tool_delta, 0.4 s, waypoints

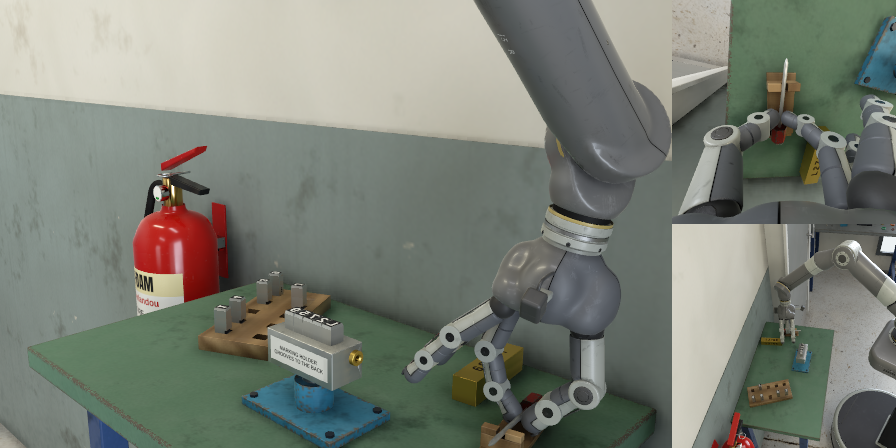R 183 342 646, -20 98 7, -81 -21 55, 0, tips 0 -18 175, 30 105 171, 0 6 176, -30 105 171. Camera 377, 0 23 97, 100 0 0

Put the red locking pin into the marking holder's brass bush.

R515517456505494526499t500507497i500493503m500490495r500493503
